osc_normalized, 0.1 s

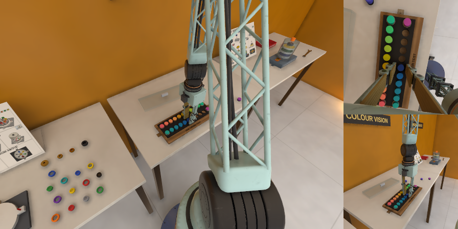R 481 -274 907, 0 0 -100, -100 0 0, 38. Camera 43 165 1645, 53 -38 -76, -58 -81 0

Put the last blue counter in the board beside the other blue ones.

[0.000, 0.000, 0.027, 0.000, 0.000, 0.000, 0.57]
